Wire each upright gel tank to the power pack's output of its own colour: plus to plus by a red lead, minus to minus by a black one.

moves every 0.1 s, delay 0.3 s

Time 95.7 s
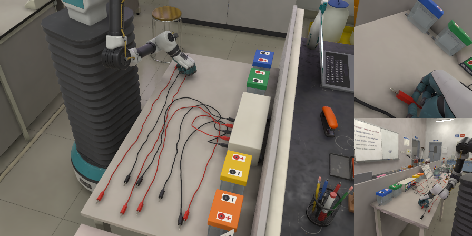C542 R511753611501600500595499470000t518536605i519554607m507543568r491540560l479540554e435693559

hold
R499499501
R499497501m500501498r500502499l500501499
R499492500
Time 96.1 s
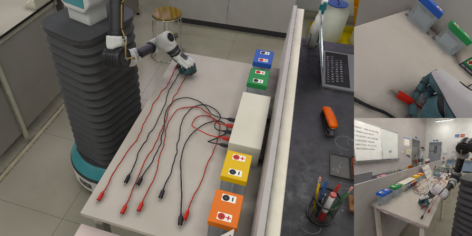C542 R511753611501600500595499470000t517536605i519554607m507544564r490540557l479541552e435693559

R499485497500501500500
R501480492500502500500
R503477485499505500500
R508479478498509500500
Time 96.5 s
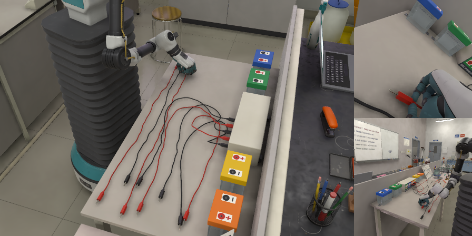C542 R511752611501600500595499470000t517536606i519554607m507545562r490542556l478542551e435692558

R512484472498513500500
R516490468497516500500
R519494466496518499500
R520497465495519499500
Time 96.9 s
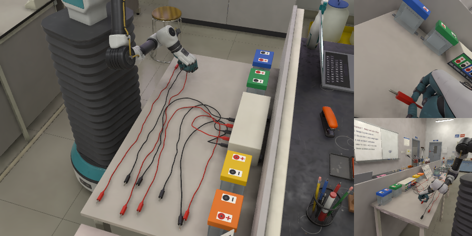C542 R513744604501600499592499462000t517536606i519554607m507545562r490542556l478542551e441688551

R520497465495520498500
R520498465494520498500
R520498465494519498500
R519498466494519498500
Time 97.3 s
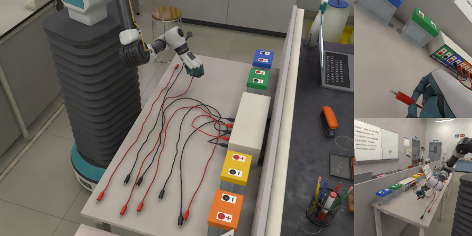C542 R521742590501600494580496441000t517536606i519554607m507545562r490542556l478542551e456678542

R518498465494519497500
R517498465494520497500
R515497465494520497500
R514497467495519497500
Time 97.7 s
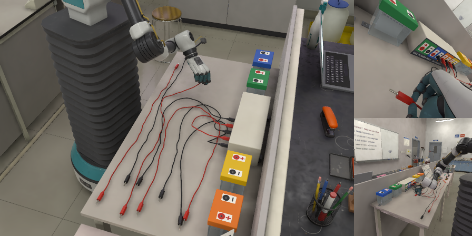C542 R529742575501599486562489422000t517536606i519554607m507545562r490542556l478542551e470668539

R513497467495519497500
R512497467495519497500
R511497467496520497500
R509497468496520498500
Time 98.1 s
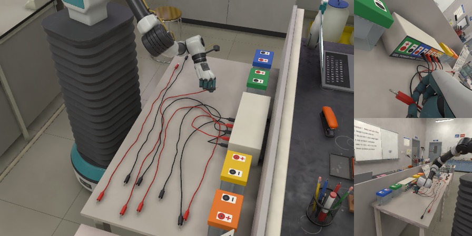C542 R535742561501598479538480410000t517536606i519554607m507545562r490542556l478542551e480661539

R507497469497520498500
R504497471497520497500
R503497471498519497500
R501497472499519497500
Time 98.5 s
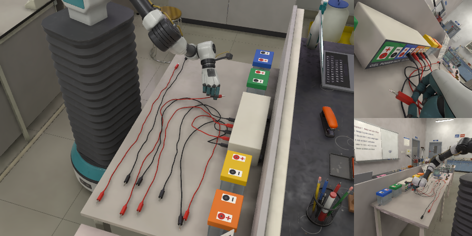C542 R539741548498597474512474404000t517536606i519554607m507545562r490542556l478542551e486656540

R500498473499520497500
R501498476500519497500
R503499479500516497500
R507498482500512498500
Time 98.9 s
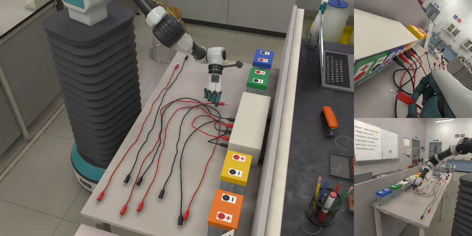C542 R541741536495596473485473405000t517536606i519554607m507545562r490542556l478542551e490652542

R509498486500508499500
R510498491500505499500
R508497496
R505498499
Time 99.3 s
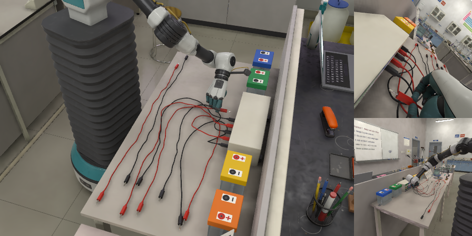C542 R543742527493596475465474410000t517536606i519554607m507545562r490542556l478542551e492654544

R502497500
hold
hold
hold
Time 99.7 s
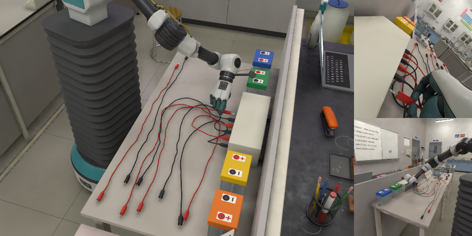C542 R546742525492597475462474411000t517536606i519554607m507545562r490542556l478542551e491658546

hold
hold
R498496501
hold
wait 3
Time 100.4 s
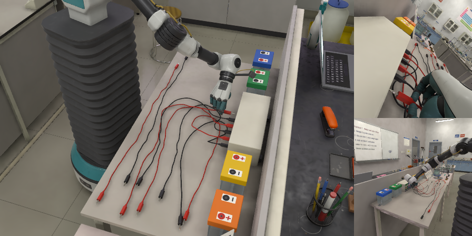C542 R546742525493597475462474411000t517536606i519554607m507545562r490542556l478542551e491658546

R500498501
R501499500
R502499500
R503499499
R504498499
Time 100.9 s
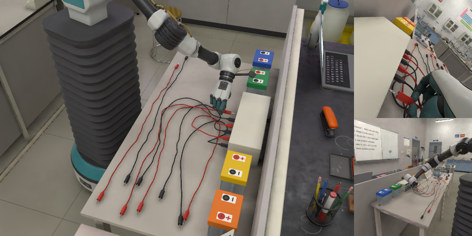C542 R546742525493597475462474411000t517536606i519554607m507545562r490542556l478542551e492658546

R503498499
R504497500
R504497500
R504497500
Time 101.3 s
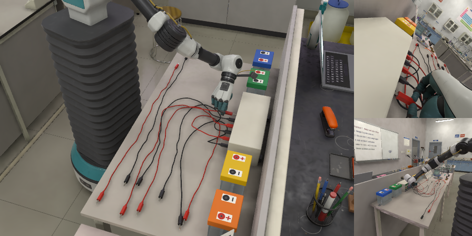C542 R548742524492597475462474411000t517536606i519554607m507545562r490542556l478542551e491660548

R502498500
R501498500
hold
hold
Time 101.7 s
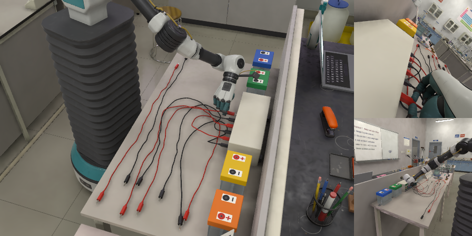C542 R550742524492597475462474411000t517536606i519554607m507545562r490542556l478542551e492662550

hold
R502497501t501508496i501492496m500500501l500500501
R504496500t502512494i502489494
R507496499
R509495498i502489493
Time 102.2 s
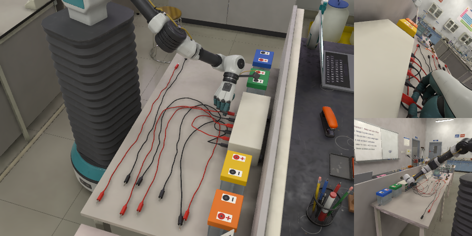C542 R550742524492597475462474411000t517536606i519554607m507545562r490542556l478542551e492663550

R510496499t502512494i502488493l500500499
R511495499m500500499
R512495499
R510496499
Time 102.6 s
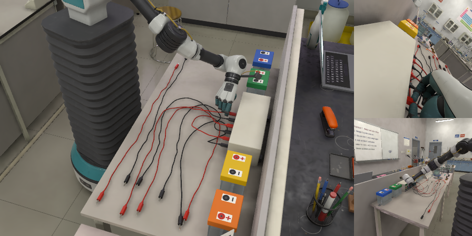C542 R552742523492597475462474411000t517537605i519553608m507545563r490542556l478542551e492665553

R509496499
hold
hold
R505496500
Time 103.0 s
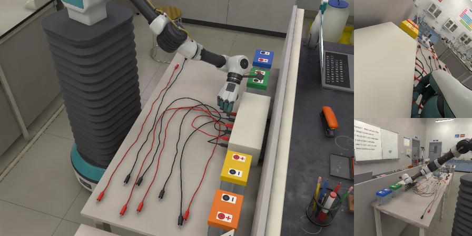C542 R553742523492597475461474412000t515538605i519554609m507545562r490542556l478542551e493668557

R502496501
R499497502
R496497503
R496497503
